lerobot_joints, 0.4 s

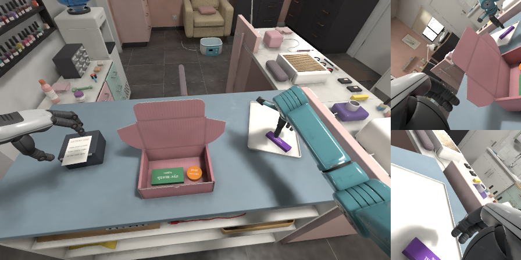R joints 35 27 -21 88 -1 -99 71, 535 -385 938, 0 0 -100, 48 -88 0, 61, tips 15 9 125, 21 85 126, 4 85 126. L joints 29 90 -27 132 84 -38 -2, 408 274 1108, 24 -9 -97, -68 69 -24, 68, tips 15 -5 124, 21 -88 126, 4 -89 125. Torso joints 385. Base. Camera 122 -8 1439, 67 -7 -74, -10 -100 0
{"right_j1.pos": 35.4, "right_j2.pos": 27.5, "right_j3.pos": -20.9, "right_j4.pos": 88.3, "right_j5.pos": -1.2, "right_j6.pos": -99.2, "right_j7.pos": 70.5, "right_grip.pos": 64, "right_thumb_x.pos": 15.0, "right_thumb_y.pos": 8.6, "right_thumb_z.pos": 124.6, "right_index_x.pos": 21.3, "right_index_y.pos": 84.7, "right_index_z.pos": 125.7, "right_middle_x.pos": 3.7, "right_middle_y.pos": 84.9, "right_middle_z.pos": 126.0, "left_j1.pos": 29.1, "left_j2.pos": 89.7, "left_j3.pos": -27.3, "left_j4.pos": 132.4, "left_j5.pos": 83.8, "left_j6.pos": -37.5, "left_j7.pos": -2.0, "left_grip.pos": 71, "left_thumb_x.pos": 15.3, "left_thumb_y.pos": -5.5, "left_thumb_z.pos": 124.5, "left_index_x.pos": 21.1, "left_index_y.pos": -88.3, "left_index_z.pos": 125.6, "left_middle_x.pos": 4.2, "left_middle_y.pos": -88.8, "left_middle_z.pos": 125.3, "t1.pos": 384.6, "forward.pos": 0.0, "left.pos": 0.0, "turn_left.pos": 0.0}

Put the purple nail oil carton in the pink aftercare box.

{"right_j1.pos": 33.7, "right_j2.pos": 26.8, "right_j3.pos": -22.8, "right_j4.pos": 83.2, "right_j5.pos": -2.1, "right_j6.pos": -93.2, "right_j7.pos": 73.8, "right_grip.pos": 35, "right_thumb_x.pos": 15.0, "right_thumb_y.pos": 23.2, "right_thumb_z.pos": 124.6, "right_index_x.pos": 21.3, "right_index_y.pos": 70.3, "right_index_z.pos": 125.7, "right_middle_x.pos": 3.7, "right_middle_y.pos": 68.4, "right_middle_z.pos": 125.1, "left_j1.pos": 29.1, "left_j2.pos": 89.6, "left_j3.pos": -27.4, "left_j4.pos": 132.4, "left_j5.pos": 83.7, "left_j6.pos": -37.5, "left_j7.pos": -2.0, "left_grip.pos": 71, "left_thumb_x.pos": 15.6, "left_thumb_y.pos": -5.7, "left_thumb_z.pos": 124.5, "left_index_x.pos": 21.1, "left_index_y.pos": -88.7, "left_index_z.pos": 125.6, "left_middle_x.pos": 4.2, "left_middle_y.pos": -88.4, "left_middle_z.pos": 125.3, "t1.pos": 385.0, "forward.pos": -0.1, "left.pos": 0.2, "turn_left.pos": 0.0}
